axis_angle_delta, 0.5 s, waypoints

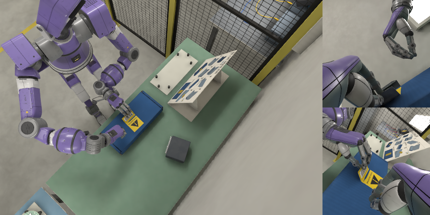R 514 -75 132, 0 7 -100, -7 99 7, 0, tips 15 43 124, 22 51 125, 4 49 124, -12 51 122. L 441 30 100, 79 14 -60, -59 -10 -80, 0, tips 15 -36 124, 21 -50 124, 4 -50 125, -13 -50 122. Base. Camera 869 -97 1349, -25 23 -94, 64 77 2

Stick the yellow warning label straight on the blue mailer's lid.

right position: 0.0 0.0 0.0; thumb: 0.1 1.0 -0.3; index: -0.1 -0.7 -0.3; middle: 0.0 -0.1 0.0; ring: 0.0 0.1 0.0
left position: 0.0 -0.3 0.2; rotation: 0.04 0.00 1.00 1.9; thumb: 0.0 -0.4 -0.1; index: 0.0 0.2 0.0; middle: 0.1 0.3 -0.1; ring: 0.1 0.2 -0.1
base: 0.0 0.0 0.0
